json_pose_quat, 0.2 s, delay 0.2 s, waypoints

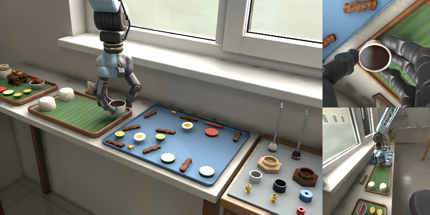R 723 -139 866, 0 -1 -100, -67 74 -1, 50, tips 0 -39 176, 30 18 178, 0 34 178, -30 13 179. Camera -68 -688 1336, 80 39 -45, 45 -89 2
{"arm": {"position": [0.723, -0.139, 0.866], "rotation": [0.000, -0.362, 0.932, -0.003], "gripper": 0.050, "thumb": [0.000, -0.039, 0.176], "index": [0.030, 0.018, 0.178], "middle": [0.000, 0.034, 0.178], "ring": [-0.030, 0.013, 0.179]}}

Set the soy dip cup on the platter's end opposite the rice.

{"arm": {"position": [0.727, -0.103, 0.850], "rotation": [0.003, -0.382, 0.924, 0.000], "gripper": 0.035, "thumb": [0.000, -0.036, 0.175], "index": [0.030, 0.017, 0.178], "middle": [0.000, 0.033, 0.177], "ring": [-0.030, 0.011, 0.177]}}
